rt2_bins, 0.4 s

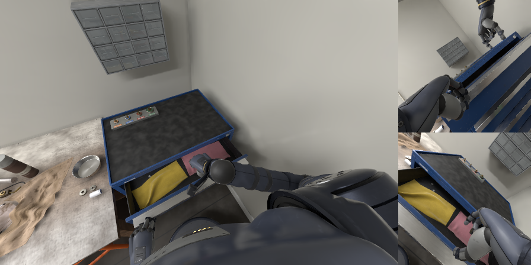R 340 -99 996, 1 0 -100, 96 30 0, 39, tips 15 10 125, 15 84 126, 6 44 75, -10 40 66, -21 39 59. L 229 133 920, 63 -13 -77, -75 15 -64, 0, tips 17 -46 120, 23 -55 123, 6 -52 121, -10 -40 62, -21 -39 56. Base. Head -20 52. Camera 120 -26 1577, 58 -21 -79, -34 -94 0

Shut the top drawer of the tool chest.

0 128 128 128 128 128 128 151 128 128 128 128 128 128 128 128 128 128 128 128 128 128 128 193 138 129 128 128 127 214 126 144 133 129 120 131 128 115 134 128 128 132 127 128 131 128 128 128 128 128
